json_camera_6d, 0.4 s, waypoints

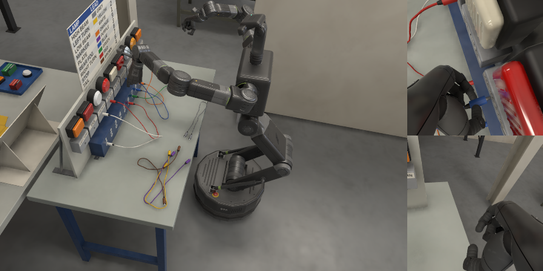R -104 -624 1961, -34 78 52, -63 -60 49, 12, tips 17 28 106, 17 66 108, 6 44 74, -10 40 66, -21 39 59. L -409 -306 1765, -35 8 93, 14 -98 14, 2, tips 18 -34 106, 18 -57 109, 7 -45 63, -10 -43 56, -22 -42 50. Base. Camera 1299, 8 -68 -73
{"right": {"position": [-0.104, -0.624, 1.961], "rotation": [-0.700, 0.159, -0.697, -0.629, -0.600, 0.495], "gripper": 0.012, "thumb": [0.017, 0.028, 0.106], "index": [0.017, 0.066, 0.108], "middle": [0.006, 0.044, 0.074], "ring": [-0.010, 0.040, 0.066], "little": [-0.021, 0.039, 0.059]}, "left": {"position": [-0.409, -0.306, 1.765], "rotation": [-0.926, -0.180, -0.332, 0.140, -0.980, 0.141], "gripper": 0.002, "thumb": [0.018, -0.034, 0.106], "index": [0.018, -0.057, 0.109], "middle": [0.007, -0.045, 0.063], "ring": [-0.010, -0.043, 0.056], "little": [-0.022, -0.042, 0.050]}, "base": [0.000, 0.000, 0.000]}

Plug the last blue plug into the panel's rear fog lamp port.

{"right": {"position": [-0.104, -0.624, 1.961], "rotation": [-0.700, 0.158, -0.697, -0.629, -0.599, 0.495], "gripper": 0.012, "thumb": [0.017, 0.027, 0.106], "index": [0.017, 0.067, 0.108], "middle": [0.006, 0.044, 0.075], "ring": [-0.010, 0.040, 0.065], "little": [-0.022, 0.039, 0.059]}, "left": {"position": [-0.411, -0.306, 1.765], "rotation": [-0.925, -0.179, -0.334, 0.139, -0.980, 0.140], "gripper": 0.000, "thumb": [0.020, -0.049, 0.099], "index": [0.021, -0.043, 0.100], "middle": [0.007, -0.045, 0.063], "ring": [-0.010, -0.043, 0.056], "little": [-0.022, -0.042, 0.050]}, "base": [0.000, 0.000, 0.000]}
